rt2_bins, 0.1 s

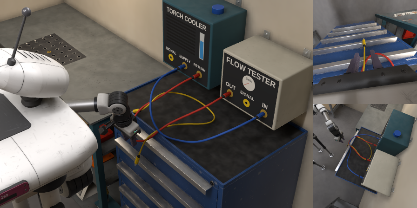R 580 189 976, 25 12 -96, -12 99 9, 32. Base. Camera -179 -977 2143, 49 65 -58, 79 -62 -2

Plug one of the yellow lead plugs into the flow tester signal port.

0 130 129 122 127 125 122 180 128 128 128
